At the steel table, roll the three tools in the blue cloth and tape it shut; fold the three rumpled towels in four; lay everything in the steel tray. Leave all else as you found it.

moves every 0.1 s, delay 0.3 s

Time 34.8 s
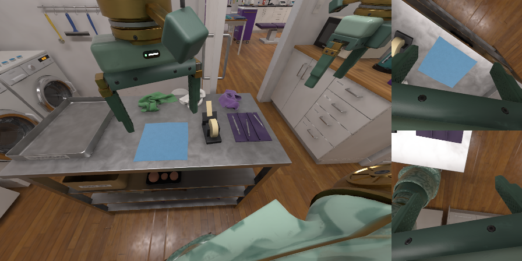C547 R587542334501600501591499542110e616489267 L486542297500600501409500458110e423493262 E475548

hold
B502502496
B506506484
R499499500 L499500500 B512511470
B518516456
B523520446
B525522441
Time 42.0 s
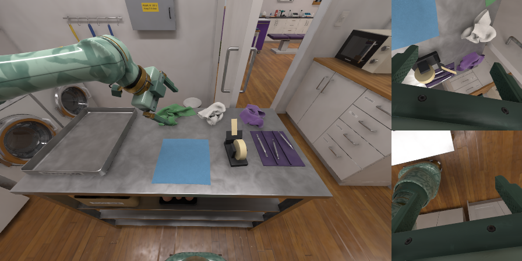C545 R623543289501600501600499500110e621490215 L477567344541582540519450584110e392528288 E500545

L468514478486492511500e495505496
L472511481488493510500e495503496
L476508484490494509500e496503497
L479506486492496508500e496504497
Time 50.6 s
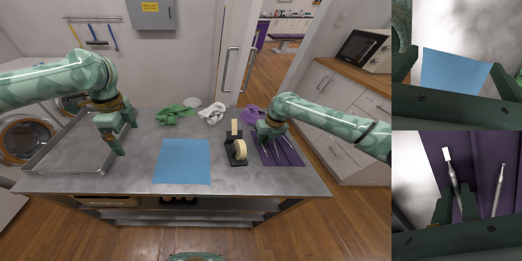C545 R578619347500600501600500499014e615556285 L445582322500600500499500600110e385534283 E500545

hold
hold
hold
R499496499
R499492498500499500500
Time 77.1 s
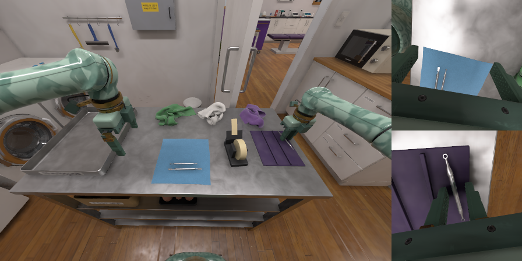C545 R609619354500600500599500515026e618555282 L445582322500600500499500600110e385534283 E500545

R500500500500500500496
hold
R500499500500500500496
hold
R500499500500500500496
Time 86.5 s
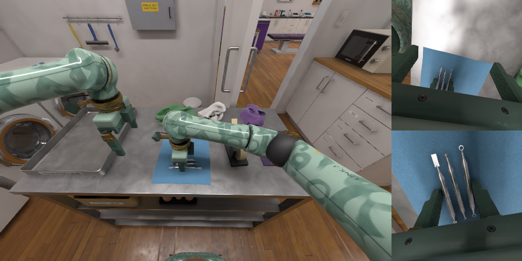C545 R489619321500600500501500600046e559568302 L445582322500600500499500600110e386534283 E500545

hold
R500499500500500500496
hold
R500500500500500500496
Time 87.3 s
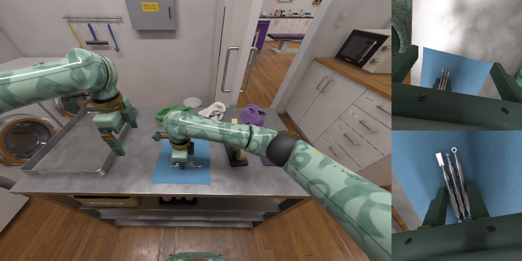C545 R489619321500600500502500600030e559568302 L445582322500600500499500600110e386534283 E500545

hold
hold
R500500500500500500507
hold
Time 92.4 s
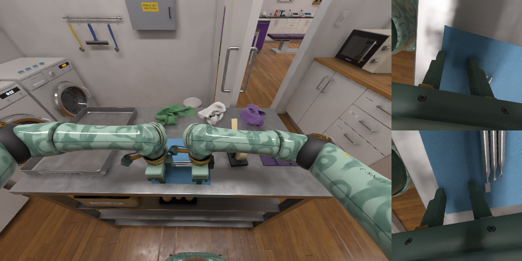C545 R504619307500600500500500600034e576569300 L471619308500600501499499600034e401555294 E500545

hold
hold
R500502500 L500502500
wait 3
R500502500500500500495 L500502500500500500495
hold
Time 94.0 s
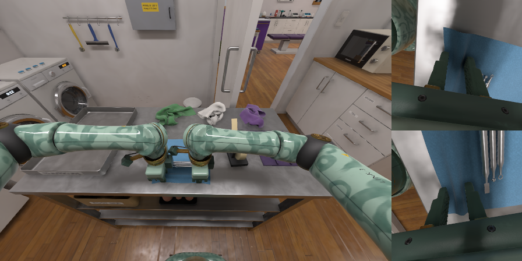C545 R504620308500600500500500600025e577569300 L471619308500600501499499600025e401555294 E500545

R500503500 L500502500
hold
hold
hold
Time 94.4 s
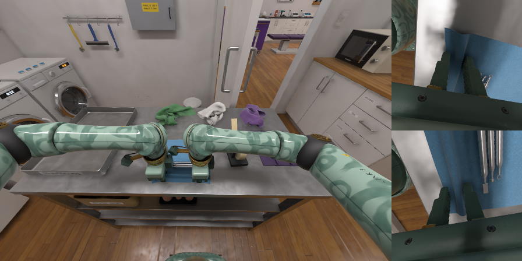C545 R504620308500600500500500600022e577569300 L471619308500600501499499600021e401555294 E500545

R500502500
hold
L499503499
hold
L500502500
R500503500
hold
hold
R500502500 L499503500
hold
hold
R500503500
L500502500
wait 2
R501502500 L499503500
hold
R500502500
L500502499
R500503500
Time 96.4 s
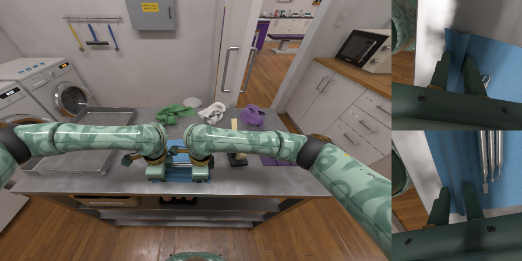C545 R504620308500600500500500600022e577569300 L471619308500600501499499600021e401555294 E500545

hold
L499503500
hold
R500502500
hold
L500502500
R500503500
hold
hold
R500502499 L499503500
hold
hold
R500503500
L500502500
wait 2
R501502500 L499503500
hold
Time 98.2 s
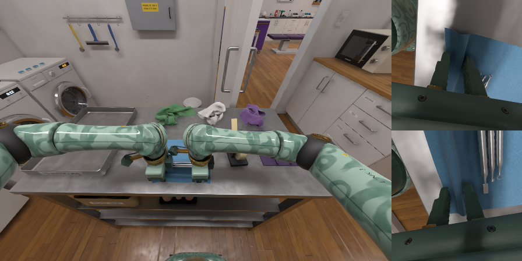C545 R504620308500600500500500600021e576569300 L471619308500600501499499600021e401555294 E500545

R500502500
L500502500
R500503500
hold
L499503499
hold
R500502500500500500495 L500503500500500500496
hold
L499502500
R500503500
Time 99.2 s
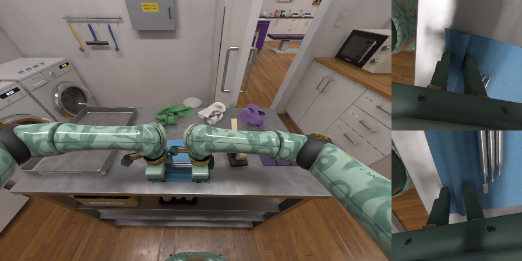C545 R504620308500600500500500600022e576569300 L471619308500600501499499600020e401555294 E500545

R500503500500500500496 L500503500500500500495
hold
hold
R501502500 L500502500
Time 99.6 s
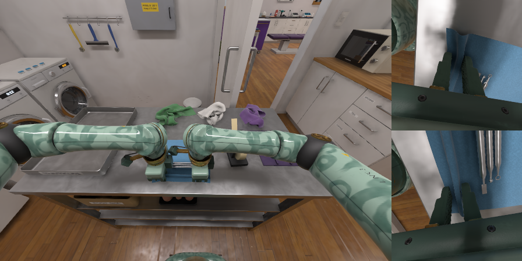C545 R504620308500600500500500600013e576569300 L471619308500600501499499600012e401555294 E500545

R501502500500501500497 L499502500500500500497
R500503500500501500497
R500503500500500500497 L500503500
hold
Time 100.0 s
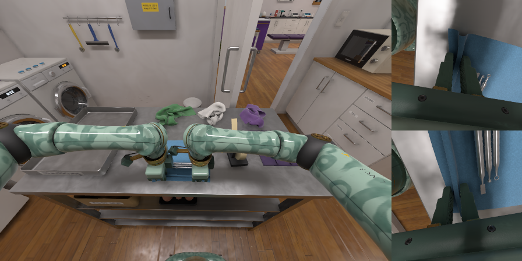C545 R504620308500600500500500600010e577569300 L471619308500600501499499600009e401555294 E500545

R501502500500500500503
L500502500
R500503500500500500497 L500502500500500500497
hold
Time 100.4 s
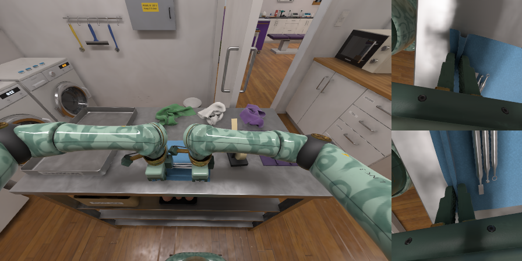C545 R504620308500600500500500600006e577569300 L471619308500600501499499600009e401555294 E500545

hold
L499503499
hold
R500502499499500500490 L500503500500500500490
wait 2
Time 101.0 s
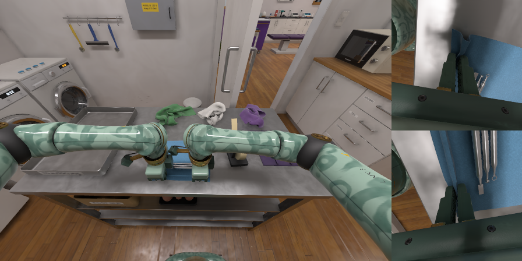C545 R504620308500600500500500600006e577569300 L471619308500600501499499600006e401555294 E500545

R501503500 L499502499
hold
hold
hold
L500503500
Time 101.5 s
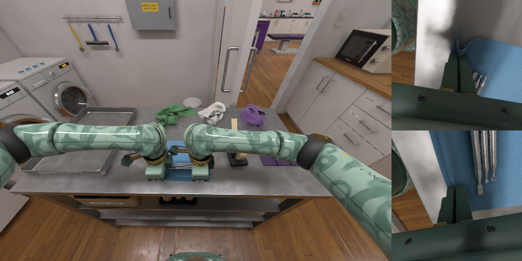C545 R504620308499600500500500600002e577569300 L471619308501600501499499600002e401555294 E500545

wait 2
R500501500 L499501500499500500500
R500500501499500499500 L499500500498500500500
R500497502497500499500 L499497502496500500500
R500493502495500500500 L499494503494500501500
R501492503493500500500 L500492503492500501500
R501492505492500499500 L500492504491500500500
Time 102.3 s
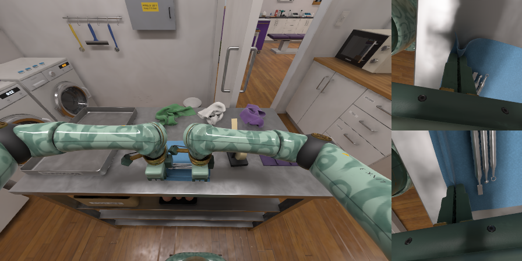C545 R504619308500600499500501600002e576569300 L471618308501600499499501600002e401554294 E500545

R500493506491500499500 L500493505490500500500
R500494506490500500500 L500494506490500500500
R500495507489500500500 L500495508490500500500
R500495508489500500500 L500496508490500500500
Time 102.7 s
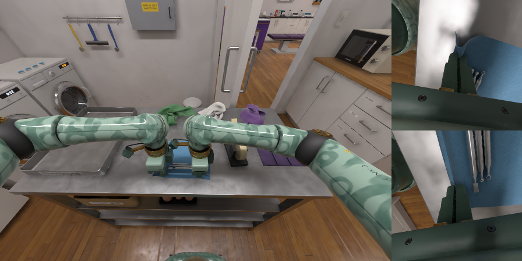C545 R504616309500599489500511599002e575566302 L470616310500599488499512599002e402552295 E500545

R500496509490500500500 L499497508490500500500
R500498509490500500500 L500498508490500500500
R500499509490500500500 L500500509490500501500
R500500509490501500500 L500501509489500501500
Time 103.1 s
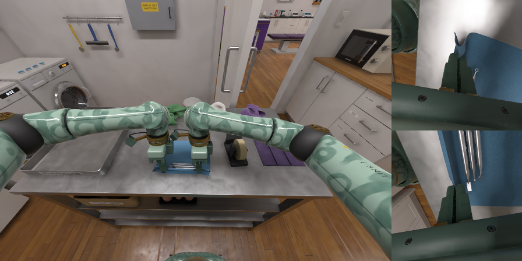C545 R504614312501596473500527596002e572563303 L471613313501596472499528596002e406551297 E500545

R500502508490500500500 L500502508490500500500
R500503508491500500500 L500503508490500500500
R500503508491500499500 L499503507491500500500
R500503507492500499500 L500503505493500500500
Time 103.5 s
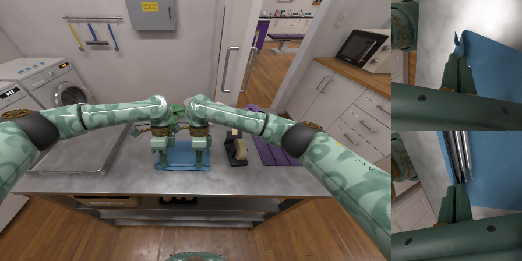C545 R504614316500591457501543591002e567562304 L470613317500590457499543590002e412551300 E500545

R500502504495500500500 L500503503495500500500
R500501502498500500500 L500501502497500500500
R500500500499500500500
hold
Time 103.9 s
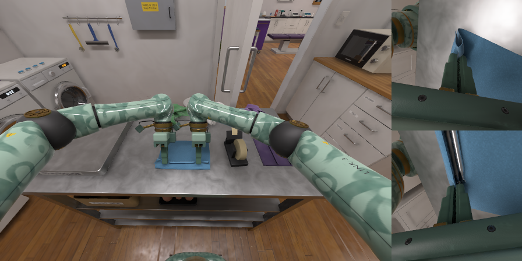C545 R504615320501583445501555583002e559562304 L470614320501583445499555583002e419552302 E500545

L500500499500500501500
hold
R501500500
L500500500
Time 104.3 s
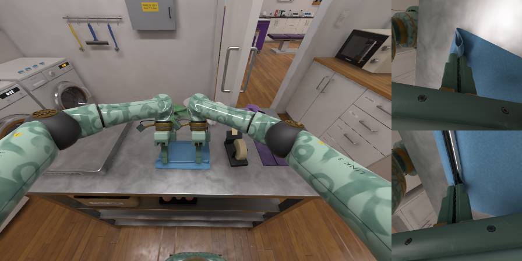C545 R504616320501582443501557582002e558562304 L470615321501582443499557582002e421553303 E500545

R500500500500500500510 L500500500500500500510
R500499500500500500506 L500499500499500500506
R500499500500500500508 L500499500500501500505
R500500501 L500499501
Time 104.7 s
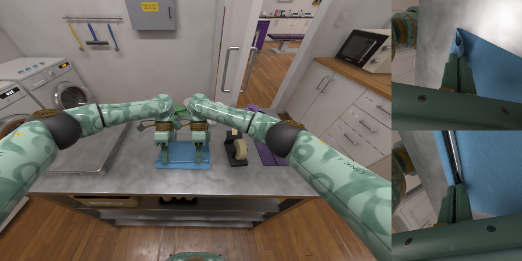C545 R504616321501582443501557582002e558562304 L470615321501582443499557582002e421553303 E500545

R500500501500500500512 L500499501500500500505
R500499503 L500499503500500500500
R500499505501500500500 L500500505501500500500
R500499508503500500500 L501499508503500500500
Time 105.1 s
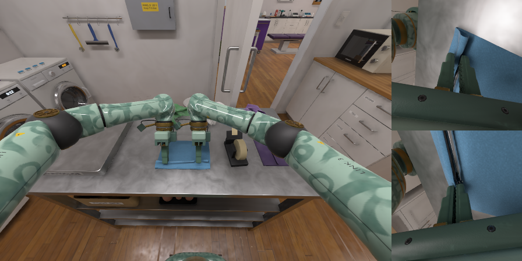C545 R504616321501582443501557582002e557561304 L470615321500582443499557582009e421553303 E500545

R500499511504500500500 L500499511504500500500
R500498514506500500500 L500498513506500500500
R500497515508500500508 L501497514508500500507
R500495514510500500500 L501495515510500500500
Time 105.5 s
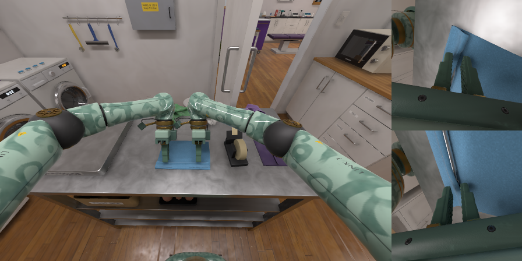C545 R504616323501583444501556583014e556561304 L471615324500583444499556583015e423553303 E500545

R500493514511500500505 L500494514511500500512
R500492514512500501500 L500492513512500500500
R500491513513500501505 L500491513513500500518
R500490512514500500500 L500490513514500500500
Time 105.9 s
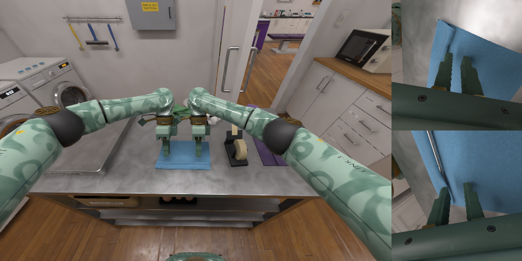C545 R504614330501589454501546589022e556559304 L471613330500589454499546589015e423551303 E500545

R500490512514500500500 L500490513514500500500
R499492511514500500500 L500492512514500500500
R500494511514500500500 L500493511514500500500
R500495509512500500500 L500495509512500500500
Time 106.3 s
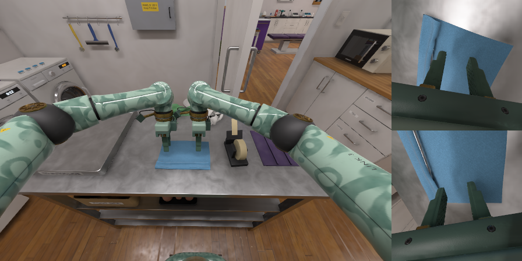C545 R504611336500596472501528596032e560557305 L470610336500596472499528596033e419548303 E500545

R500496507510500500503 L500497508510500500500
R500498505507500500500 L500498505507500499500
R500499503504500500500e503505498 L500498502505500499500
R500499501502500500500 L500499501
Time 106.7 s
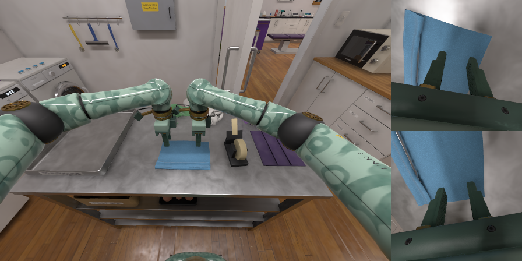C545 R504608341500600492501508600032e565556305 L470607341499600492499508600033e415547302 E500545

hold
hold
hold
hold
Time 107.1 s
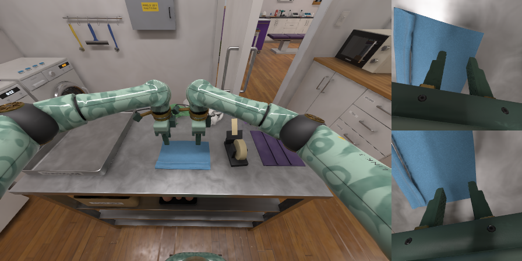C545 R504607343500600500501500600035e566557305 L470606343500600500499500600033e413547301 E500545

R500501500 L500501500
R500504502500500500494 L500504502500500500497
R501508504 L501508505
R501511506500500501495 L501511507500500500494
R501514508 L501514508
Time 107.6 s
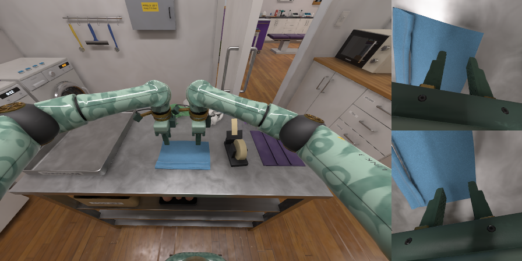C545 R504608343500600500501500600035e566558305 L470607344500600499499501600031e413547301 E500545

R500515508 L501515508501500500500
R500513507501500500500 L500514506
R500511505 L500511504
R500508502 L500508502
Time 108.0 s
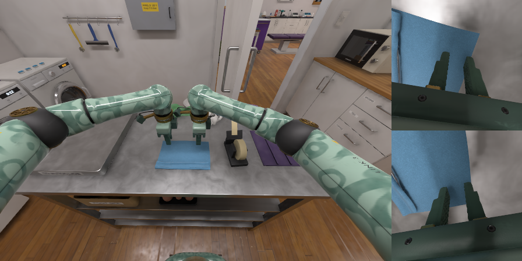C545 R505614346500600499501501600024e564560304 L471612347500600499499501600024e415550301 E500545

R500506500 L500506501
L500503500
R500502500 L500501500
hold
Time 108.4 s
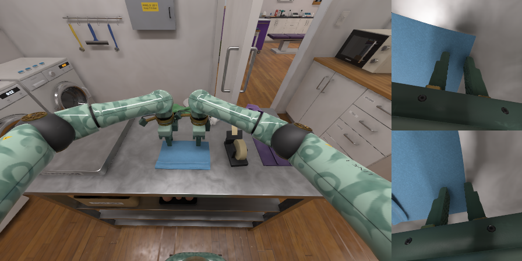C545 R505618348500600500501500600024e562563304 L471617349500600500499500600024e417554301 E500545

R500500499 L500500499
hold
hold
hold
R500500500 L500501500
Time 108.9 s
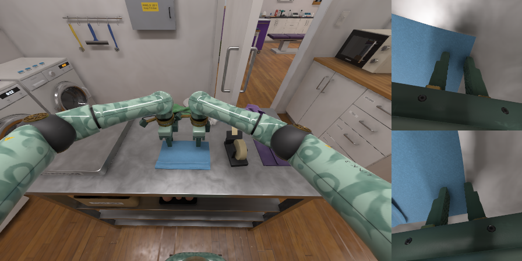C545 R505619348500600500501500600024e562564303 L471618349500600500499500600024e417554301 E500545

R500502500 L500502500
R500503499 L500503499
R500503499
R500503500500500500497 L500503499500500500497
R500503500500500500496
hold
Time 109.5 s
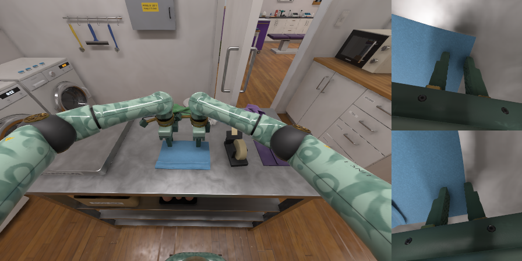C545 R505620348500600500501500600024e562564303 L471618349500600500499500600023e417555302 E500545

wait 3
R500502499500500500503
hold
hold
R500502500500500500497
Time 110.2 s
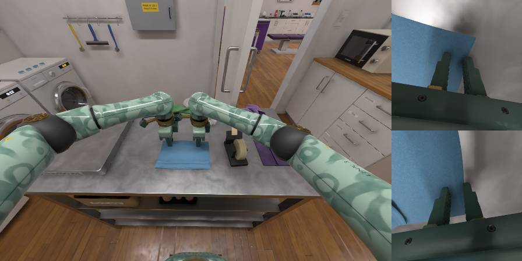C545 R505620348500600500501500600020e562564304 L471618349500600501499499600021e417555302 E500545

hold
hold
R500502500500500500497 L500503499499500500497
hold
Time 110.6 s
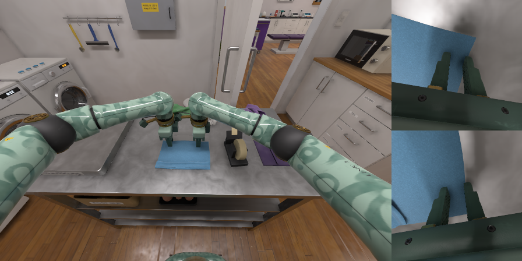C545 R505620348500600500501500600020e562564304 L471618349500600501499499600021e417555302 E500545

R500503500
hold
R501503500500500500497 L500503499499500501497
hold
R500502500500500500497 L500503499500500500496
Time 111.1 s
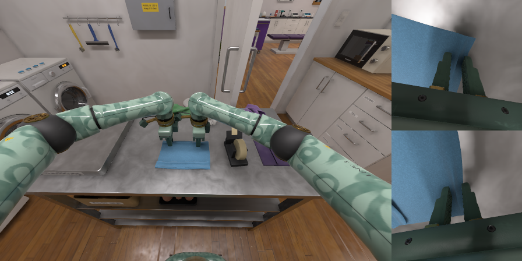C545 R505620348500600500500500600017e562564304 L471618349500600501499499600018e417555302 E500545

R500503500
hold
hold
hold
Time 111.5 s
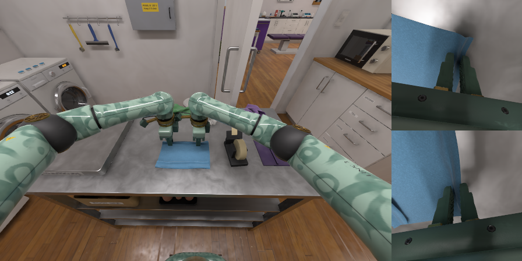C545 R505620348500600500500500600011e562564304 L471618349500600501499499600011e417555302 E500545

hold
hold
hold
hold
hold
R501502500
hold
R500503500
hold
hold
hold
hold
hold
hold
hold
hold
R500502500 L500504500
hold
R500503500 L500503499
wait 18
L500504499
hold
L500503499
hold
hold
hold
hold
hold
R500502500500500500497 L500504499499500500497
L500503499499500500506
R500503500
